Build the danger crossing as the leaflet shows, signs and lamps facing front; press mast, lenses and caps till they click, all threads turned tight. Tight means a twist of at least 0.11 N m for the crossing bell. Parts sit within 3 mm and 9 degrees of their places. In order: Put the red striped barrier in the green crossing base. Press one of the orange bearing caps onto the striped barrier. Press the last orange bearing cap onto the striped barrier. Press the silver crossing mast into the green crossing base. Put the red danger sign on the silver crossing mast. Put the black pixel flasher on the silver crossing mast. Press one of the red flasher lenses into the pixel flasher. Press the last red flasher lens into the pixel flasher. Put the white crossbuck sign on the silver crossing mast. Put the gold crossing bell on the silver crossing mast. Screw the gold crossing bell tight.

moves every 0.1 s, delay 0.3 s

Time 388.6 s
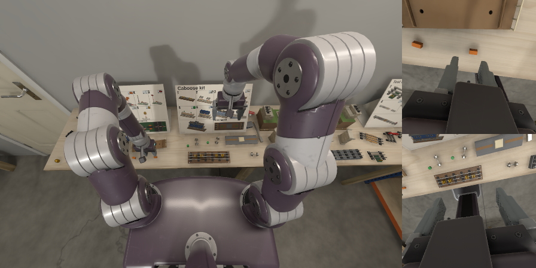C561 R523637342500600501600500501094e537538288 L429704325500600500600500504038e433579315 E500560

hold
hold
hold
L500504502500501500500
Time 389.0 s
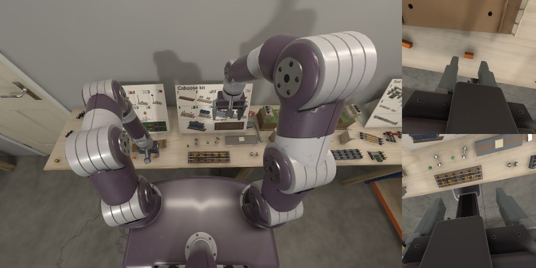C561 R523637342500600501600500501094e537538288 L430707325500600500600500506038e434581315 E500560

Re499500501 L500510504500502500500e501512501
Re499500501 L500513503e502515499
L500513501
L501511499
L501509499
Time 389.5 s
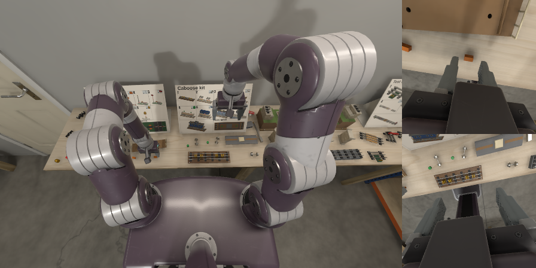C561 R523637342500600501600500501094e537538288 L429710327500600500600500504038e434585315 E500560

L500505500
hold
hold
L501499499500500500462
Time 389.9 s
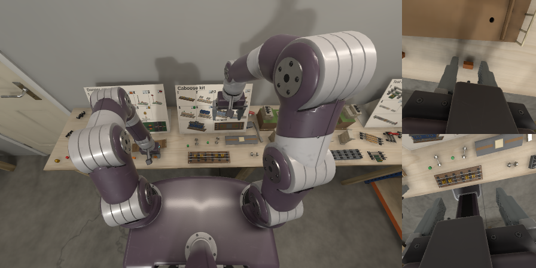C561 R523637342500600501600500501094e537538288 L429715327500600500600500504038e434589316 E500560

hold
hold
hold
hold
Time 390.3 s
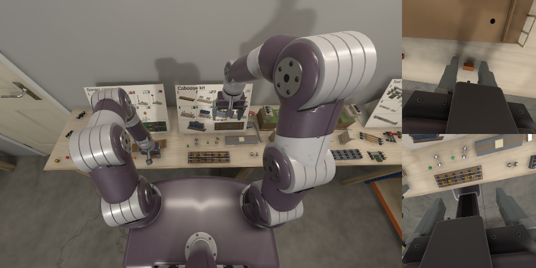C561 R523637342500600501600500501094e537538288 L429715327500600500600500504017e434589316 E500560

hold
L499490499
L495481499
L480479499
L462482498
L451485499
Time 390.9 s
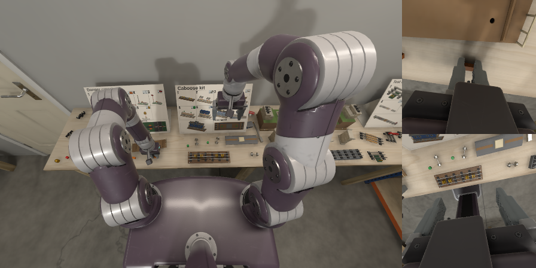C561 R523637342500600501600500501094e537538288 L429713327500600500600500504017e433586314 E500560

L447487500
L446487500500501501500
L446487499
L446488499
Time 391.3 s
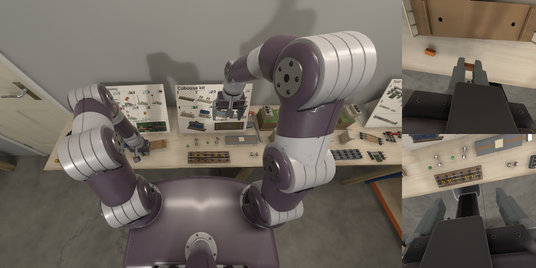C561 R523637342500600501600500501094e537538288 L413705326501600500600499504017e420581309 E500560

L446489500
L446491500
L445491500
L445492501
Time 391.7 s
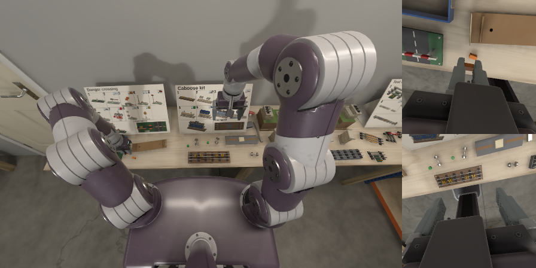C561 R523637342500600501600500501094e537538288 L389700326501600500600499503017e408581303 E500560

L447494501
L452498500
L460502500
L476508500
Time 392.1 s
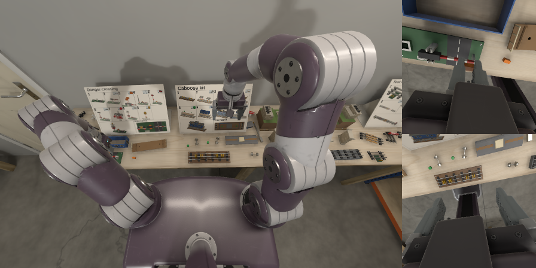C561 R523637342500600501600500501094e537538288 L366697326501600500600499503017e398585299 E500560

L490512500
L498509500
hold
hold
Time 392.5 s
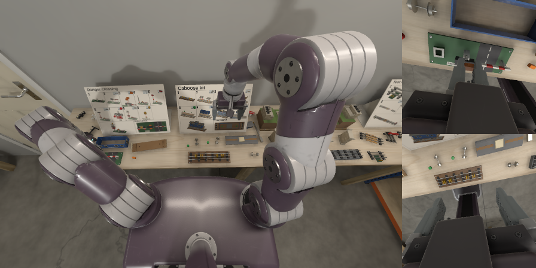C561 R524637342500600501600500501094e538538288 L352699326501600500600499503017e392593299 E500560

hold
L501502498501501500500
L501506498502501501500
L501506498
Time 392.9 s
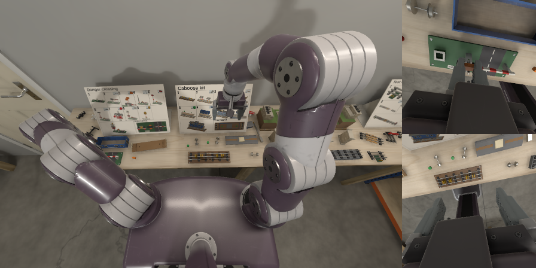C561 R524637342500600501600500501094e537538288 L352701326500600500600500503017e392594299 E500560

L501505499
L501505499
L501504499
L501504499
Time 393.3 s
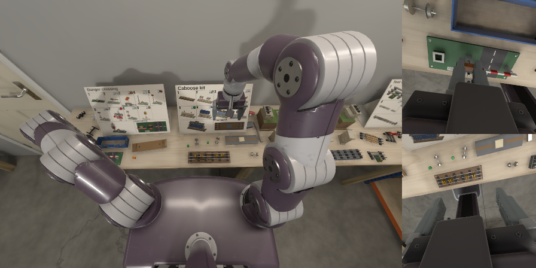C561 R524637342500600501600500501094e537538288 L352704326499600501600501502017e392596298 E500560

L501506499
L501506499
hold
L501504499
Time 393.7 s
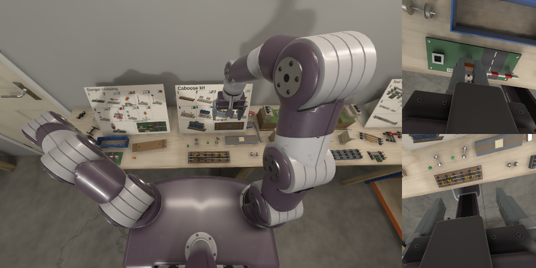C561 R523637342500600501600500501094e537538289 L351705326499600502600501502017e391597299 E500560

L501501499
L501499499
L501497499
hold
